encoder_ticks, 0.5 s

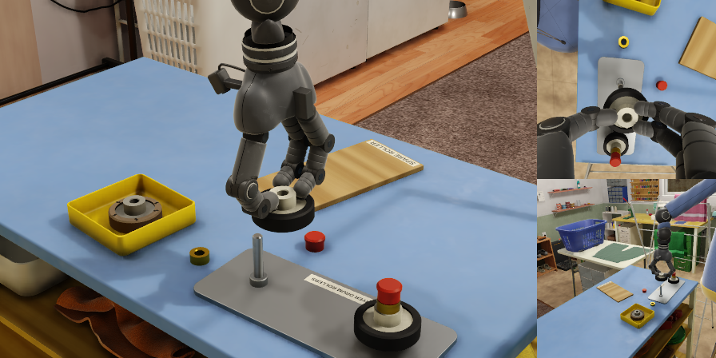R joints 82 54 -113 109 -60 -18 131, 648 -353 134, 7 0 -100, 98 19 7, 21, tips 0 -24 158, 15 20 160, -15 20 160. Torso joints 931. Base. Camera 21 -1044 654, 58 66 -47, 74 -67 -2
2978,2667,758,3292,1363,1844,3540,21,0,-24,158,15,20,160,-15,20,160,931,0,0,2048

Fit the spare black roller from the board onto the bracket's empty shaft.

2973,2674,751,3282,1349,1880,3536,7,0,-19,156,15,15,158,-15,15,158,929,0,0,2048
